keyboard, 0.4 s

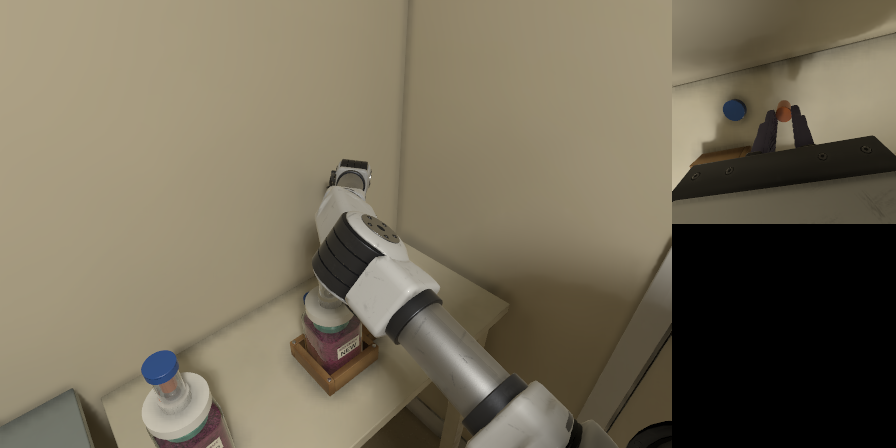R -1 593 746, -9 99 13, 76 -1 65, 21. Camera 688, -2 56 83, 100 4 0

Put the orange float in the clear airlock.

> a5 r93 s43 x21
